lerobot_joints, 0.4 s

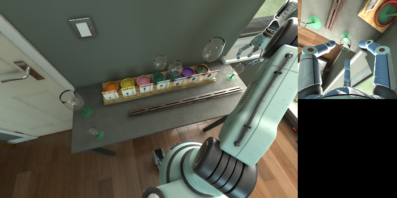R joints 49 51 50 5 75 -51, 424 -499 200, -2 1 -100, 100 0 -2, 67, tips 0 -42 146, 36 20 147, -36 21 147. Torso joints 286. Base. Head -14 62. Camera 34 195 717, 45 -11 -88, -24 -97 0
{"j1.pos": 49.3, "j2.pos": 51.2, "j3.pos": 50.0, "j4.pos": 5.3, "j5.pos": 75.2, "j6.pos": -50.6, "grip.pos": 47, "thumb_x.pos": 0.0, "thumb_y.pos": -41.7, "thumb_z.pos": 146.4, "index_x.pos": 35.6, "index_y.pos": 20.5, "index_z.pos": 146.8, "middle_x.pos": -35.6, "middle_y.pos": 20.6, "middle_z.pos": 146.7, "t1.pos": 285.8, "forward.pos": 0.0, "left.pos": 0.0, "turn_left.pos": 0.0, "pan.pos": -13.8, "tilt.pos": 62.2}

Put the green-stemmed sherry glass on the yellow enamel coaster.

{"j1.pos": 49.9, "j2.pos": 59.2, "j3.pos": 38.1, "j4.pos": 5.2, "j5.pos": 78.3, "j6.pos": -50.4, "grip.pos": 47, "thumb_x.pos": 0.0, "thumb_y.pos": -42.0, "thumb_z.pos": 146.4, "index_x.pos": 35.9, "index_y.pos": 20.6, "index_z.pos": 146.8, "middle_x.pos": -35.9, "middle_y.pos": 20.9, "middle_z.pos": 146.8, "t1.pos": 285.8, "forward.pos": 0.0, "left.pos": 0.0, "turn_left.pos": 0.0, "pan.pos": -13.6, "tilt.pos": 62.2}
